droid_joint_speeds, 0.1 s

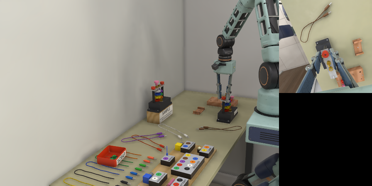R joints 55 20 12 121 -7 39 -126, 314 -285 806, 0 0 -100, 100 -6 0, 30. Torso joints 236. Base. Camera -141 1310 1358, 49 -82 -31, -86 -50 -5

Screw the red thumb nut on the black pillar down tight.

[0.40, 0.04, 0.45, 0.01, -0.23, 0.01, -1.83, 0.82, 0.000, 0.000, 0.000, 0.00]
